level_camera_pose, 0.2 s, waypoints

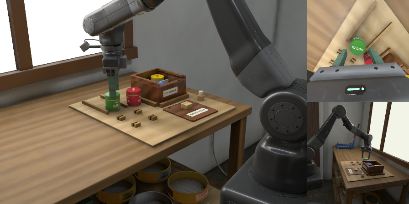R -132 396 1131, 0 100 0, 2 0 100, 66. Base. Camera 474, 0 36 93, 100 1 0
R467599533500600500502500600066 B500500500

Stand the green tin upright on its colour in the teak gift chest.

R467601533500600500502500600044
